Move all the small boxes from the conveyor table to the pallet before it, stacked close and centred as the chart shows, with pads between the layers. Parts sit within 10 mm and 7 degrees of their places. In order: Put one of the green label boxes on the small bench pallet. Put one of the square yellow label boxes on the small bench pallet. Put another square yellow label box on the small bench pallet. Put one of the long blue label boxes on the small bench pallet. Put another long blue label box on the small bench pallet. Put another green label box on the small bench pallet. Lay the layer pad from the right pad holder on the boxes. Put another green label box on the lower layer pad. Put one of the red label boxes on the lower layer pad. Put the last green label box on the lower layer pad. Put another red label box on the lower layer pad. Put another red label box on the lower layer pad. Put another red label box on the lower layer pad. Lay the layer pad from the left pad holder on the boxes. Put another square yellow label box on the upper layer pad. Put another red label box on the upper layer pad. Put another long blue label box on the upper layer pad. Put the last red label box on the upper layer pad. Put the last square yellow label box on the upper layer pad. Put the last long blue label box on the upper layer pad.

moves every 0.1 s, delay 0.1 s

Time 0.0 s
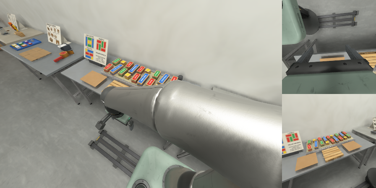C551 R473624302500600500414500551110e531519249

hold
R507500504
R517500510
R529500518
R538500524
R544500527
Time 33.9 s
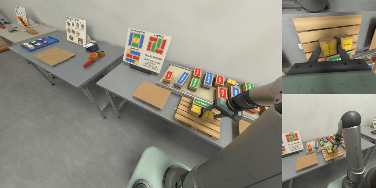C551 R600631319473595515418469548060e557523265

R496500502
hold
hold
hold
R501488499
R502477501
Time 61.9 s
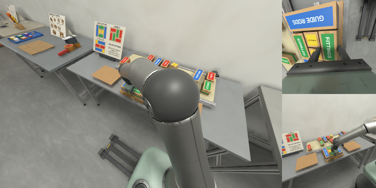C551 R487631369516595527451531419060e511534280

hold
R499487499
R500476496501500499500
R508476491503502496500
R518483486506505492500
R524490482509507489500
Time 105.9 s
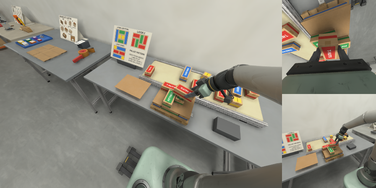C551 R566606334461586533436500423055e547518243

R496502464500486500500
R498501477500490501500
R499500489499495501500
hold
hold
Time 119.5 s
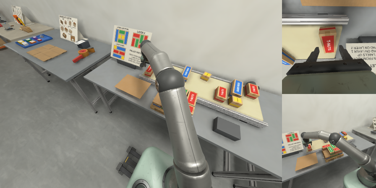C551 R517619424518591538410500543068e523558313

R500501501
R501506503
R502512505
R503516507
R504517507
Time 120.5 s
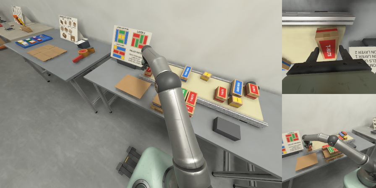C551 R519629428518591538410500543068e524564317

R500500500500500500478
hold
hold
hold
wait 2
R500487498
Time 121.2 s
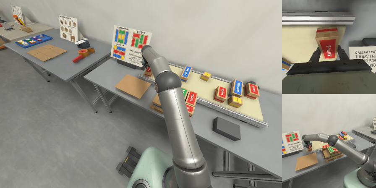C551 R519629428518591538410500543055e524564317

R501475494
R503471479500501500500
R505475462500502500500
R507477452500502500500
R508483449500502500500
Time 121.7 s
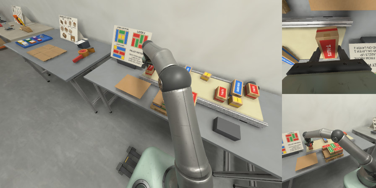C551 R521615413519590539410500545055e525546303

R508486448499502500500
R508486447499502500500
R509486447499502500500
R508486447499502500500
R508487448499503500500
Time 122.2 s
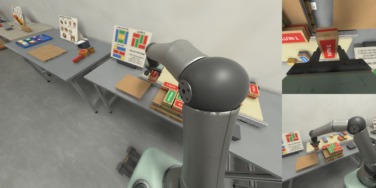C551 R525608383520591538412499548055e529527276

R508489448
R508494448500502499500
R507499450500502499500
R506503461499502500500
R504504474
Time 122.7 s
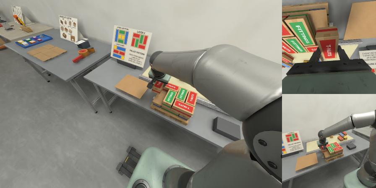C551 R529606357521590537414499551055e538519253

R501502488
hold
hold
hold
hold
R501509500
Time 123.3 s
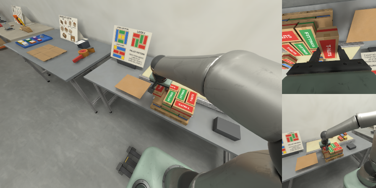C551 R530606353521591536414500551055e539519251

R501519500
R500526500
R500527500
R500522500
R500514499
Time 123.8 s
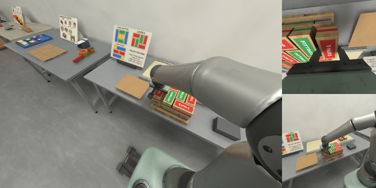C551 R530619353521591536414500551055e536520256

R500506499
R500502500500500500510
R500500500500500500505
hold
hold
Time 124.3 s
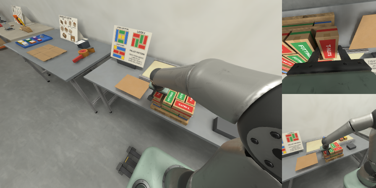C551 R530621353521591536414500551060e536520257

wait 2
R500500500496501499500
R500499500491501499500
R499498500486501499500
R499497499483501498500
R499498499482501498500
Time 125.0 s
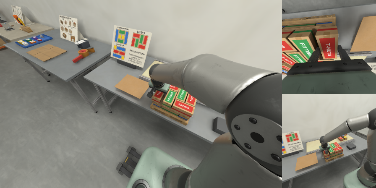C551 R530620353523595521415510552060e533522264

R499498499482502499500
R499498499482503499500
R500498499483504498500
R502499498488503498500
R505499497494501499500
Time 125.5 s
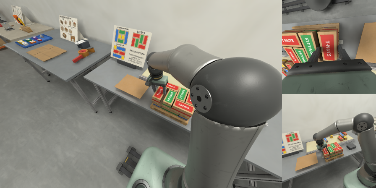C551 R529619352526596488418529550060e530528278

R508499496
R508500496
R504500497
R501500499
hold
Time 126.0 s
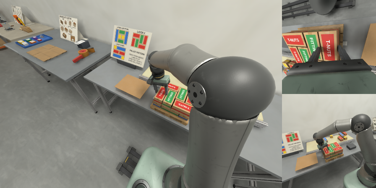C551 R532619351527595485418531549060e531528277

hold
R499488501
R497477502500500499500
R491478502500498496500
R484485503499495491500
R479496504499492487500
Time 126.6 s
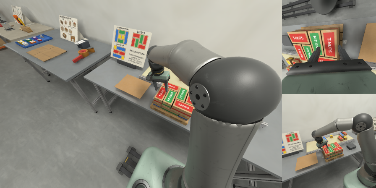C551 R529611352531594485419535547060e529528277

R475506505499490485472e474511510
R473509506499490485500e470513511
R473509506499490485500
R474508505499490484500
R472508505499490484500
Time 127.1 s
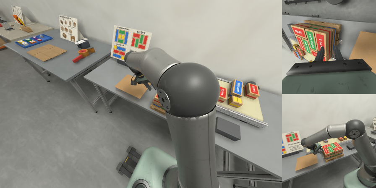C551 R515613355559581492425558531032e513535283

R472508506500491485500
R473509507500491485500
R473508506499490484500
R472508506499490484500
R472508506499490485500
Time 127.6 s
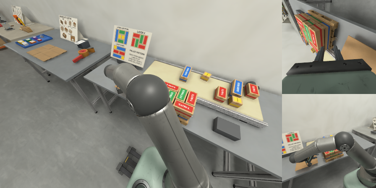C551 R500618358581559504441579517032e496547288

R472507507499490484500
R472507507499490484500
R471508506499490485500
R471507506499490485500
R470507507500490484500
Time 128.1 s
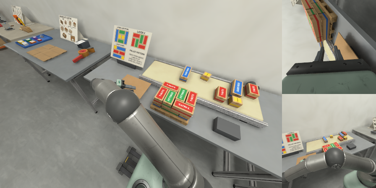C551 R484622362592533519465593506032e481563289

R470508507500490484500
R470511506499490485500
R472521506499491486500
R475532506500492487500
R482530504500494490500
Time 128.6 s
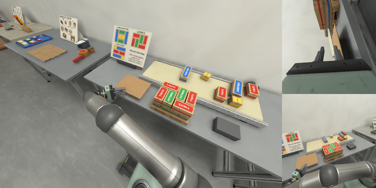C551 R467630365593507536492600501032e468586289

R490521503500496494500
R496510502
hold
R500500500
hold
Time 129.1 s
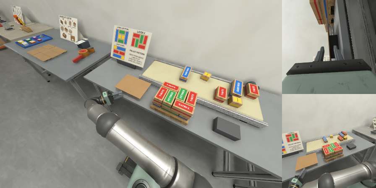C551 R463638366592500540500600501032e466593289

R501500500
R507500503499499500500
R514500506
R518500508
R518500508
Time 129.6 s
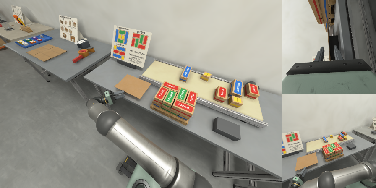C551 R468638369591500541500600500032e467589290

R516500507
R512500505
R506500503
hold
hold
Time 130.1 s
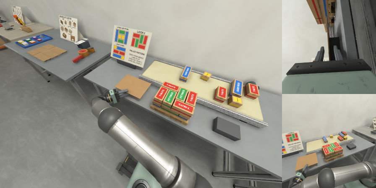C551 R474638371591500541500600500032e469587291

R500500500499500500468
hold
hold
hold
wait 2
R501489499
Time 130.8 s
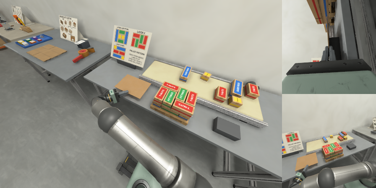C551 R474638371591500541500600499002e469587291

R504478497
R514470490
R524466484
R531466480
R534470478
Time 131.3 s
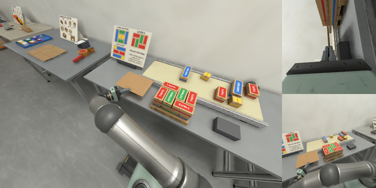C551 R481624366591500542500600499002e475567284

R536474476501501500500
R537478475
R540484474
R542491472
R542494472
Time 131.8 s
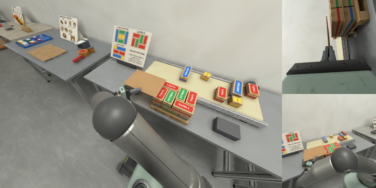C551 R503612352591500542500600500002e486546274

R542496472
R542497472
R542498472
R542498472
R542498472
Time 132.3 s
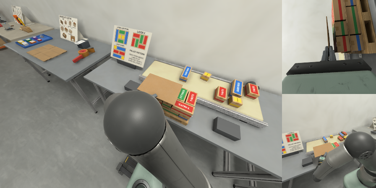C551 R526610336591500541500600500002e499534267

R541499473
R537500475
R524507484
R511514493
R503510498
